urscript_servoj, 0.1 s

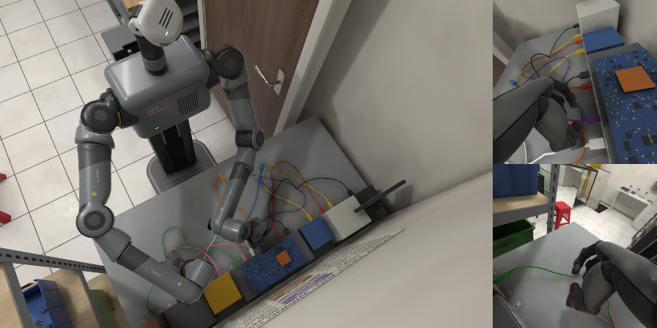R joints 68 46 -80 60 -100 107 17, 545 -278 110, 16 -27 -95, -95 -29 -8, 6, tips 17 30 108, 25 62 109, 6 44 75, -13 40 67. L joints 42 6 -47 70 11 -111 161, 603 62 71, 33 -11 -94, 27 -94 20, 14, tips 17 -25 108, 26 -67 109, 6 -44 74, -13 -40 66. Torso joints 766. Base. Camera 674 -149 1342, -26 25 -93, 53 84 7
servoj([1.1873, 0.7996, -1.3897, 1.0507, -1.7380, 1.8705, 0.2955]) # right
rq_move(239) # right
set_thumb([0.017, 0.030, 0.108]) # right
set_index([0.025, 0.062, 0.109]) # right
set_middle([0.006, 0.044, 0.075]) # right
set_ring([-0.013, 0.040, 0.067]) # right
servoj([0.7324, 0.1062, -0.8279, 1.2211, 0.1988, -1.9322, 2.8030]) # left
rq_move(219) # left
set_thumb([0.017, -0.025, 0.108]) # left
set_index([0.026, -0.067, 0.109]) # left
set_middle([0.006, -0.044, 0.074]) # left
set_ring([-0.013, -0.040, 0.066]) # left
set_torso([0.766])
set_base([0.000, 0.000, 0.0000])

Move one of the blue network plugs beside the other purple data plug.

servoj([1.1878, 0.8013, -1.3892, 1.0516, -1.7376, 1.8709, 0.2946]) # right
set_thumb([0.016, 0.030, 0.108]) # right
set_index([0.025, 0.061, 0.109]) # right
servoj([0.7344, 0.1140, -0.8264, 1.2434, 0.2057, -1.9540, 2.8020]) # left
rq_move(222) # left
set_index([0.026, -0.066, 0.109]) # left
